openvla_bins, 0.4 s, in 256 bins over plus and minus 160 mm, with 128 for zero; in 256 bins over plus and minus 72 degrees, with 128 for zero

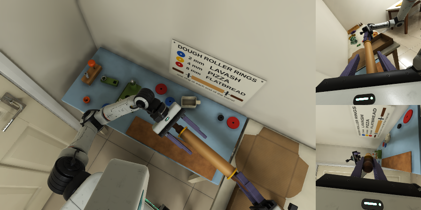R 306 274 878, -59 -75 30, -4 39 92, 33. L 143 144 867, 74 65 17, -66 75 5, 70. Base. Camera 1130, 0 -35 -94

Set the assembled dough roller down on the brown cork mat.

113 125 135 124 137 126 0 148 156 174 128 111 126 139 128 128 128
